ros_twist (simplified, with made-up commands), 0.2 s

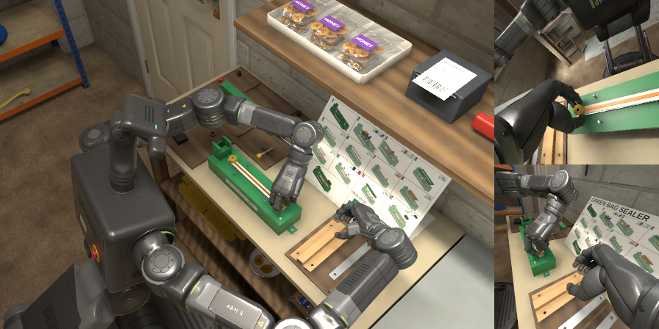R 523 -302 950, -28 44 -86, 64 75 17, 35, tips 15 22 124, 21 72 125, 4 72 125, -12 73 122, -28 74 109. L 461 -124 889, 1 0 -100, 89 46 1, 22, tips 13 -28 124, 24 -66 125, 6 -65 126, -10 -43 56, -22 -42 51. Base. Camera -15 -746 2000, 32 55 -77, 86 -51 0

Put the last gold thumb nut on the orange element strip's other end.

right_twist: {linear: {x: -0.001, y: 0.002, z: 0.001}, angular: {x: 0.00, y: 0.00, z: 0.00}}
right_gripper: {position: 0.035}
right_thumb: {thumb_x: 0.000, thumb_y: 0.000, thumb_z: 0.000}
right_index: {index_x: 0.000, index_y: 0.000, index_z: 0.000}
right_middle: {middle_x: 0.000, middle_y: 0.000, middle_z: 0.000}
right_ring: {ring_x: 0.000, ring_y: 0.000, ring_z: 0.000}
right_little: {little_x: 0.000, little_y: 0.000, little_z: 0.000}
left_twist: {linear: {x: -0.004, y: 0.005, z: 0.012}, angular: {x: 0.00, y: 0.00, z: 2.20}}
left_gripper: {position: 0.032}
left_thumb: {thumb_x: 0.002, thumb_y: 0.016, thumb_z: 0.000}
left_index: {index_x: 0.000, index_y: -0.014, index_z: 0.000}
left_middle: {middle_x: 0.000, middle_y: -0.036, middle_z: -0.003}
left_ring: {ring_x: 0.001, ring_y: 0.004, ring_z: 0.021}
left_little: {little_x: 0.003, little_y: 0.010, little_z: 0.026}
cmd_vel: {linear: {x: 0.000, y: 0.000}, angular: {z: 0.00}}
